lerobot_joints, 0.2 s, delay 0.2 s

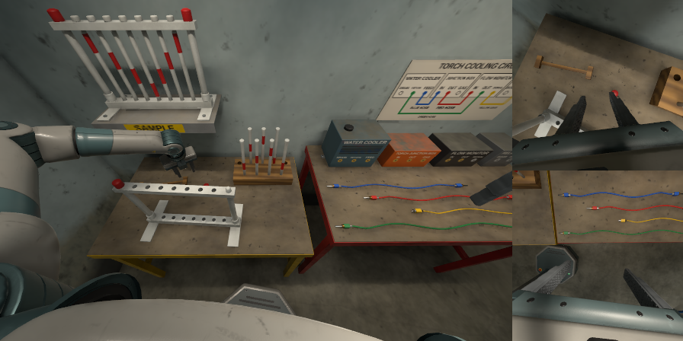R joints 6 102 4 116 105 -94 27, 411 -537 481, 0 0 -100, 0 -100 0, 128. L joints 83 58 -110 106 -121 68 -82, 604 425 191, 24 21 -95, 63 -77 -1, 56. Torso joints 823. Base. Camera 131 11 824, 64 10 -76, 15 -99 0
{"right_j1.pos": 6.0, "right_j2.pos": 101.6, "right_j3.pos": 4.2, "right_j4.pos": 116.3, "right_j5.pos": 104.9, "right_j6.pos": -93.9, "right_j7.pos": 26.7, "right_grip.pos": 100, "left_j1.pos": 83.1, "left_j2.pos": 58.4, "left_j3.pos": -109.6, "left_j4.pos": 105.8, "left_j5.pos": -121.4, "left_j6.pos": 68.0, "left_j7.pos": -82.5, "left_grip.pos": 44, "t1.pos": 823.0, "forward.pos": 0.0, "left.pos": 0.0, "turn_left.pos": 0.0}

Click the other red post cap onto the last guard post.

{"right_j1.pos": 6.2, "right_j2.pos": 101.5, "right_j3.pos": 4.1, "right_j4.pos": 116.4, "right_j5.pos": 104.9, "right_j6.pos": -94.0, "right_j7.pos": 26.7, "right_grip.pos": 100, "left_j1.pos": 73.2, "left_j2.pos": 44.6, "left_j3.pos": -108.1, "left_j4.pos": 88.9, "left_j5.pos": -122.1, "left_j6.pos": 64.6, "left_j7.pos": -71.6, "left_grip.pos": 44, "t1.pos": 823.0, "forward.pos": -0.1, "left.pos": 0.2, "turn_left.pos": 0.0}
